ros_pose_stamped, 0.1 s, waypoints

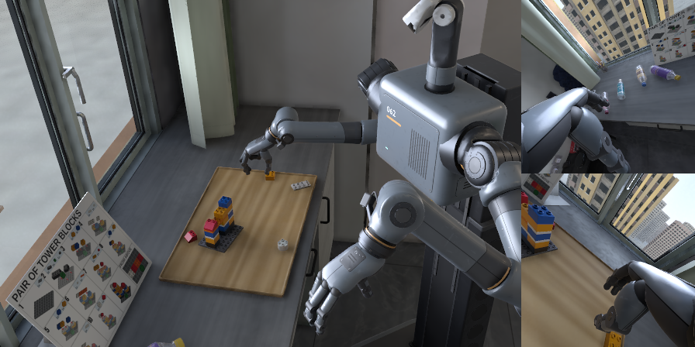R 291 -581 95, 2 0 -100, 81 -59 2, 48, tips 17 14 123, 26 79 125, 6 79 125, -13 40 66. L 511 325 424, 0 0 -100, -100 0 0, 96, tips 17 13 122, 29 -106 123, 6 -107 125, -18 -107 121. Base. Camera 899 954 1240, -31 -76 -58, -91 42 -7
right_pose: {position: {x: 0.2907, y: -0.5810, z: 0.0948}, orientation: {x: 0.891, y: 0.454, z: 0.010, w: 0.006}}
right_gripper: {position: 0.0481}
right_thumb: {thumb_x: 0.0169, thumb_y: 0.0143, thumb_z: 0.1234}
right_index: {index_x: 0.0264, index_y: 0.0787, index_z: 0.1248}
right_middle: {middle_x: 0.0056, middle_y: 0.0792, middle_z: 0.1250}
right_ring: {ring_x: -0.0131, ring_y: 0.0400, ring_z: 0.0665}
left_pose: {position: {x: 0.5112, y: 0.3255, z: 0.4240}, orientation: {x: 0.707, y: -0.707, z: 0.000, w: 0.001}}
left_gripper: {position: 0.0960}
left_thumb: {thumb_x: 0.0169, thumb_y: 0.0127, thumb_z: 0.1219}
left_index: {index_x: 0.0291, index_y: -0.1060, index_z: 0.1235}
left_middle: {middle_x: 0.0056, middle_y: -0.1069, middle_z: 0.1246}
left_ring: {ring_x: -0.0180, ring_y: -0.1070, ring_z: 0.1210}
base: {forward: 0.0000, left: 0.0000, turn_left: 0.000}

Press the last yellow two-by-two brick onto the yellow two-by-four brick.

right_pose: {position: {x: 0.2408, y: -0.6189, z: 0.0685}, orientation: {x: 0.876, y: 0.482, z: 0.006, w: 0.006}}
right_gripper: {position: 0.0491}
right_thumb: {thumb_x: 0.0171, thumb_y: 0.0135, thumb_z: 0.1234}
right_index: {index_x: 0.0268, index_y: 0.0787, index_z: 0.1248}
right_middle: {middle_x: 0.0056, middle_y: 0.0800, middle_z: 0.1250}
right_ring: {ring_x: -0.0132, ring_y: 0.0400, ring_z: 0.0666}
left_pose: {position: {x: 0.5115, y: 0.3250, z: 0.4235}, orientation: {x: 0.707, y: -0.707, z: 0.000, w: 0.001}}
